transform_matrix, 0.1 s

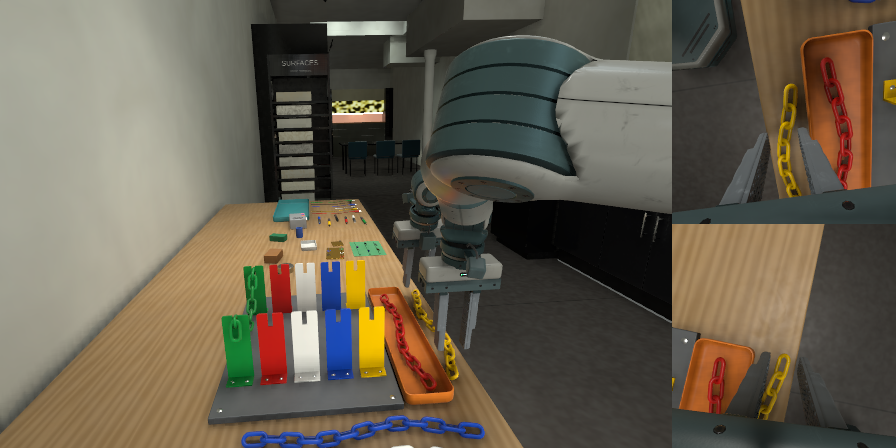R 840 -78 42, 20 -16 -97, -61 -79 0, 36. L 646 101 38, 6 -6 -100, 66 75 0, 37. Camera 366 682 437, 68 -69 -27, -72 -70 -3
right matrix: 0.765 -0.611 0.203 0.840 -0.589 -0.792 -0.161 -0.078 0.259 0.003 -0.966 0.042; gripper: 0.036
left matrix: -0.746 0.662 0.065 0.646 0.660 0.749 -0.059 0.101 -0.088 -0.001 -0.996 0.038; gripper: 0.037

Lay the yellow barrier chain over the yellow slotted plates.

right matrix: 0.765 -0.611 0.204 0.840 -0.589 -0.792 -0.161 -0.078 0.260 0.003 -0.966 0.042
left matrix: -0.747 0.662 0.064 0.646 0.659 0.750 -0.059 0.101 -0.088 -0.002 -0.996 0.033
